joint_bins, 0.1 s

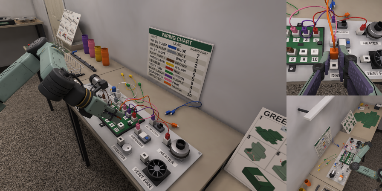R joints -21 114 73 121 102 95 -102, 642 -296 1026, 65 -9 -75, -4 -100 9, 15. Torso joints 617. Base. Camera 391 -713 1450, 56 60 -57, 74 -67 3

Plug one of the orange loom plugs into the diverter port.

135 126 141 137 146 133 118 0 128 128 128 128
